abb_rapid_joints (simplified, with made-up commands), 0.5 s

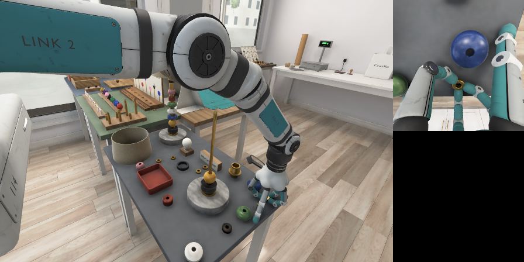R joints 6 86 47 0 47 47, 737 -64 0, 0 0 -100, 61 -79 0, 17, tips 0 -16 131, 106 -34 136, 10 13 132, -10 14 132, -108 -35 134. Torso joints 747. Base. Camera 241 -292 528, 53 71 -48, 81 -58 4
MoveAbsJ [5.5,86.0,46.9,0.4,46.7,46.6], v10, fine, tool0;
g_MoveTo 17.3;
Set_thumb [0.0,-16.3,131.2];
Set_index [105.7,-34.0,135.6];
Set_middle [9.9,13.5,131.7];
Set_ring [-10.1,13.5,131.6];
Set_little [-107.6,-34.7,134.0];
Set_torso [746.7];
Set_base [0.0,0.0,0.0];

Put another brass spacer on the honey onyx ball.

MoveAbsJ [5.4,80.6,52.7,-0.1,46.3,47.1], v80, fine, tool0;
g_MoveTo 2.6;
Set_thumb [0.0,-7.8,125.3];
Set_index [99.9,-32.7,139.9];
Set_middle [4.9,6.8,126.3];
Set_ring [-5.3,7.3,126.2];
Set_little [-98.1,-31.9,141.2];
